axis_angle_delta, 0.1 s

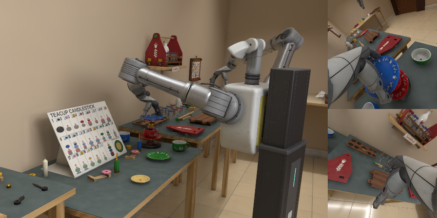R 503 -487 331, 0 0 -100, 100 0 0, 104, tips 9 -10 133, 25 112 135, 7 113 135, -11 113 131. L 643 -15 163, -4 -4 -100, 1 100 -4, 104, tips 8 17 128, 25 -120 130, 7 -124 127, -11 -120 127. Base. Camera -585 1363 570, 63 -76 -19, -76 -65 5

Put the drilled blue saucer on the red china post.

right position: 0.0 0.0 0.0; rotation: -0.73 -0.69 -0.01 0.1
left position: 0.0 0.2 -0.3; thumb: -0.4 -2.5 0.4; index: -0.2 1.9 0.5; middle: 0.0 0.5 0.1; ring: 0.1 1.0 0.3
base: 0.0 0.0 0.0
